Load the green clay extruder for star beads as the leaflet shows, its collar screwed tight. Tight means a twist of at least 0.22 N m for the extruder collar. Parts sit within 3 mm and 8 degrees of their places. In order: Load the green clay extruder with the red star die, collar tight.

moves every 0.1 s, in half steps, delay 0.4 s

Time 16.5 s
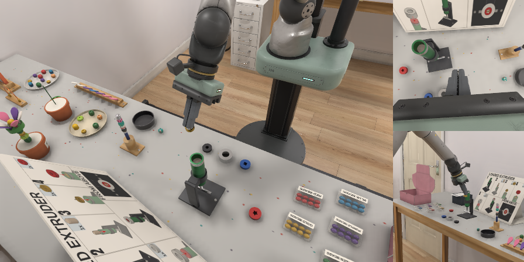C548 R487607349471589465420497559001e535507440

R517494452503470496500e436560491
R513498463503476496500e443558492
R506500477502486499500e458544496
R502504490500494500500e473528500
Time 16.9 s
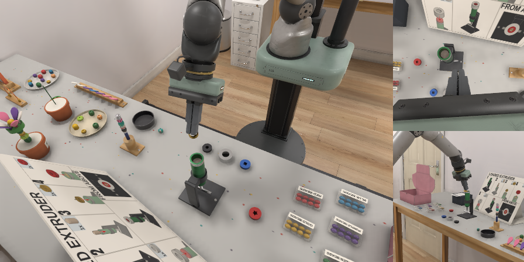C548 R491602337485591460405499532001e520517441

R501508497e486516503
Re492508502
hold
R500502500
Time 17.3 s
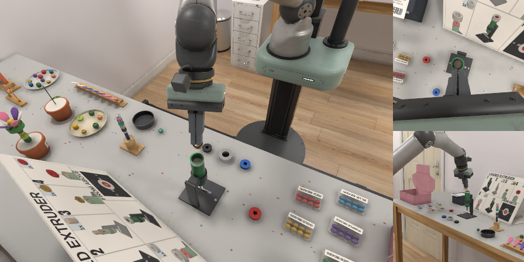C548 R493602330492592460402500518001e511526440

hold
hold
hold
R498500492
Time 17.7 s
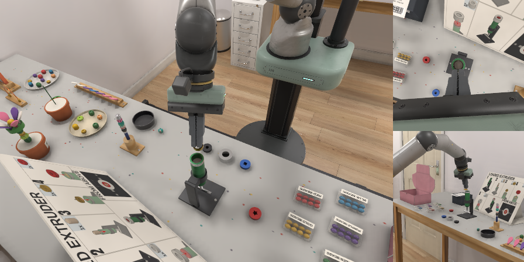C548 R493603330493591460402500518001e509528441

R498502483
R498506477
R496508478
R497506484
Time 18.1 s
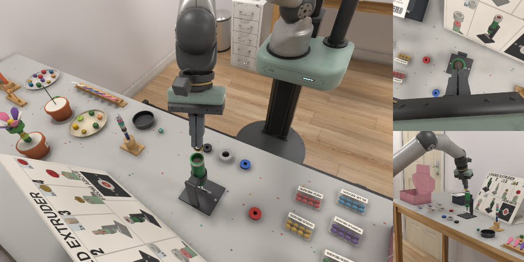C548 R493603329493591460402500518001e509529440

R499506489
R499506494
R498506496
R498502496
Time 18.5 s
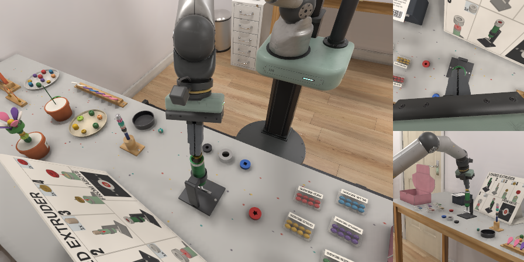C548 R492604325493591460402500518001e509531436

R500502496
R501502497498500501500
R499504498494500501500
R500506500491500500500
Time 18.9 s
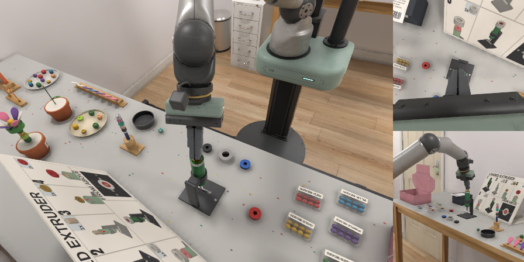C548 R492605324493591460402500518001e508532435

R500504500489500501500
R500502500492500502500
hold
hold
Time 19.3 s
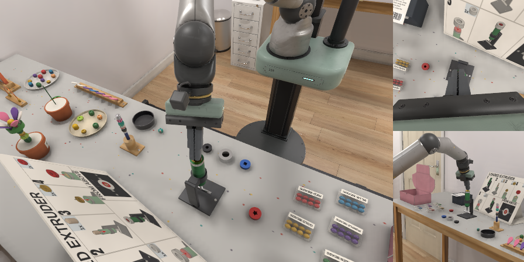C548 R492606324492590458402500518001e508532435

R500504500494500501500
R500506500487500502500
R501506502487500502500
R501504502492500502531
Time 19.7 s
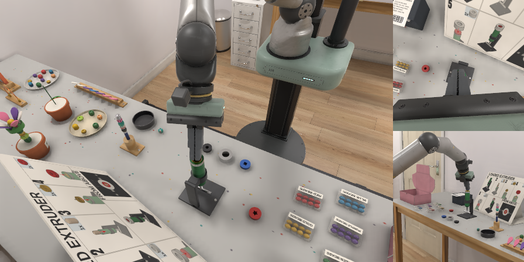C548 R492606324492588454402500518001e508531438

R500502500496500500500
R500500500
hold
hold
